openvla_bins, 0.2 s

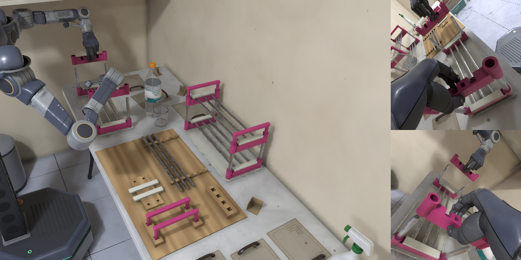R -429 -178 1651, -16 59 79, -41 -77 49, 18, tips 15 29 124, 24 62 125, 6 62 125, -10 43 56, -22 41 51. L -589 -403 1940, -5 79 61, -43 -56 70, 17, tips 15 -29 124, 23 -61 125, 6 -61 125, -10 -43 55, -22 -42 51. Base. Camera 1868, 6 -79 -61

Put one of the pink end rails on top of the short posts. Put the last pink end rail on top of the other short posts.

126 138 136 127 129 127 9 128 128 128 128 128 128 128 128 128 128 128 128 128 128 128 127 137 135 129 126 128 5 128 128 128 128 128 128 128 128 128 128 128 128 128 128 128 128 128 128
